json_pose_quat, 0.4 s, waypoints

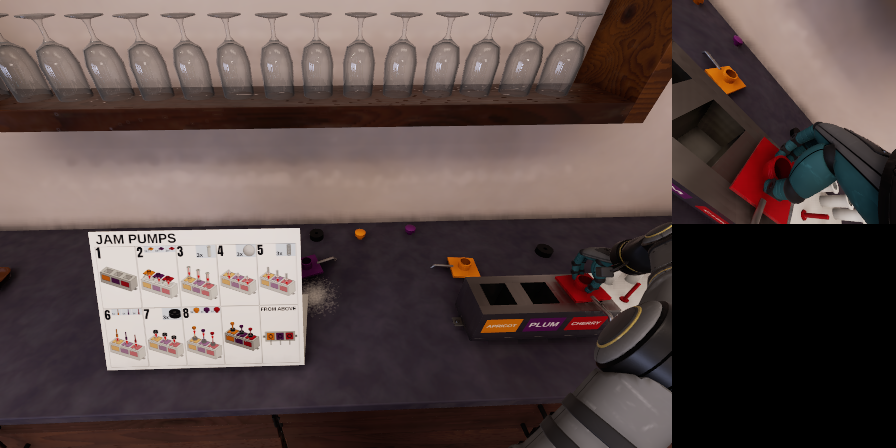R 456 -408 135, -6 -7 -100, 99 -10 -5, 26, tips 12 19 104, 18 56 105, 4 58 105. Base. Camera 25 154 662, 78 -3 -63, -4 -100 0
{"arm": {"position": [0.456, -0.408, 0.135], "rotation": [0.006, 0.740, 0.671, -0.047], "gripper": 0.026, "thumb": [0.012, 0.019, 0.104], "index": [0.018, 0.056, 0.105], "middle": [0.004, 0.058, 0.105]}, "base": [0.000, 0.000, 0.000]}

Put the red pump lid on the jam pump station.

{"arm": {"position": [0.452, -0.412, 0.128], "rotation": [0.006, 0.741, 0.672, -0.002], "gripper": 0.011, "thumb": [0.015, 0.033, 0.101], "index": [0.017, 0.049, 0.103], "middle": [0.003, 0.054, 0.104]}}
